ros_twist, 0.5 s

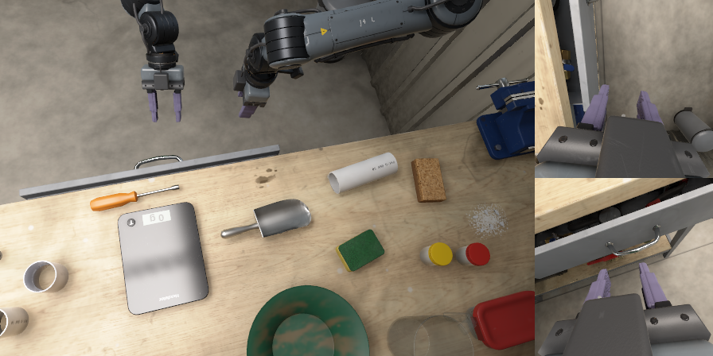R 369 -288 143, 70 0 -71, 0 -100 0, 46. L 369 -94 209, 0 -17 -98, -100 0 0, 46. Base. Camera 812 -163 1030, -29 13 -95, 6 99 12

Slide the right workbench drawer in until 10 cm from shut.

finished: true
